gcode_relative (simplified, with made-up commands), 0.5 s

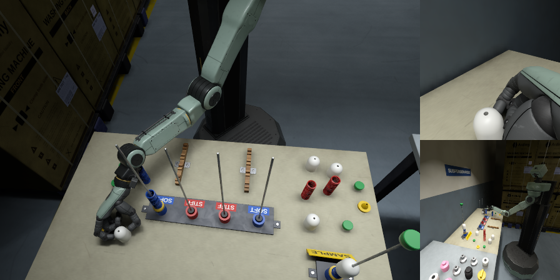R 319 -776 24, 66 -17 -73, -25 -97 0, 28, tips 22 24 129, 22 89 130, 8 53 90, -13 48 80. Base. Camera 712 -630 888, -48 28 -83, 60 79 -8

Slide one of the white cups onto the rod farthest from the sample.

G91 G1 X0.0 Y0.0 Z0.0 A0.0 B0.0 C0.0 S17.5
M100 (thumb) 0.1 5.9 0.1
M100 (index) 0.4 -9.3 0.7
